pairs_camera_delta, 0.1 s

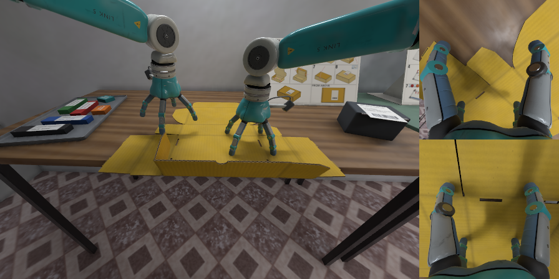R 111 3 424, 0 83 56, -70 40 -59, 126, tips 0 -77 122, 77 0 121, 0 76 122, -75 0 122. L -128 -71 459, -8 77 63, 1 -64 77, 126, tips 0 82 118, 81 0 118, 0 -81 118, -82 0 118. Base. Head 2 34. Camera 1030, 0 -83 -56

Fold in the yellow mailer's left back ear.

R: position x=+0 y=+12 z=+4 rotation rx=+0.0 ry=-0.7 rz=-0.6 grip=-2 thumb thumb_x=+0 thumb_y=+3 thumb_z=+1 index index_x=-3 index_y=+0 index_z=+1 middle middle_x=+0 middle_y=-2 middle_z=+1 ring ring_x=+1 ring_y=+0 ring_z=+1 | L: position x=-33 y=-28 z=-17 rotation rx=-1.9 ry=+0.1 rz=+0.5 thumb thumb_x=+0 thumb_y=+0 thumb_z=+0 index index_x=+0 index_y=+0 index_z=+0 middle middle_x=+0 middle_y=+0 middle_z=+0 ring ring_x=+0 ring_y=+0 ring_z=+0 | base forward=+0 left=+0 turn_left=+0.0
